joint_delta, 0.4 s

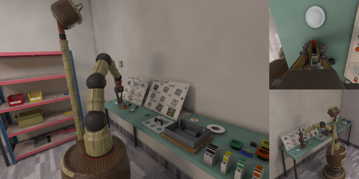R joints -48 22 23 75 0 60 -41, 466 481 36, 0 -1 -100, 100 -3 0, 14. Torso joints 43. Base. Camera -177 -697 484, 57 79 -23, 80 -60 -7

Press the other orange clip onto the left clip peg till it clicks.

R501497501503504496498515 B500500500
